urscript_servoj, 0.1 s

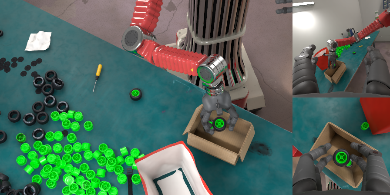R joints 63 33 -47 92 46 -90 137, 669 -211 890, 45 5 -89, -10 -99 -11, 48, tips 18 -32 146, 18 32 146, -18 32 147, -18 -32 147. L joints 49 32 -17 114 -67 68 -147, 467 54 1151, 0 -100 -7, -91 3 -41, 126, tips 18 74 147, 18 -74 147, -18 -74 147, -18 74 147. Torso joints 373. Camera 1237 -503 2241, -48 4 -88, 22 97 -7
servoj([1.1001, 0.5678, -0.8188, 1.6047, 0.7947, -1.5730, 2.3978]) # right
rq_move(157) # right
set_thumb([0.018, -0.032, 0.146]) # right
set_index([0.018, 0.032, 0.146]) # right
set_middle([-0.018, 0.032, 0.147]) # right
set_ring([-0.018, -0.032, 0.147]) # right
servoj([0.8476, 0.5503, -0.2922, 1.9844, -1.1780, 1.1788, -2.5636]) # left
rq_move(0) # left
set_thumb([0.018, 0.074, 0.147]) # left
set_index([0.018, -0.074, 0.147]) # left
set_middle([-0.018, -0.074, 0.147]) # left
set_ring([-0.018, 0.074, 0.147]) # left
set_torso([0.373])

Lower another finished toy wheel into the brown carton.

servoj([1.0956, 0.5364, -0.7922, 1.5084, 0.8664, -1.5789, 2.3757]) # right
rq_move(158) # right
set_thumb([0.018, -0.033, 0.146]) # right
set_middle([-0.018, 0.029, 0.146]) # right
set_ring([-0.018, -0.028, 0.147]) # right
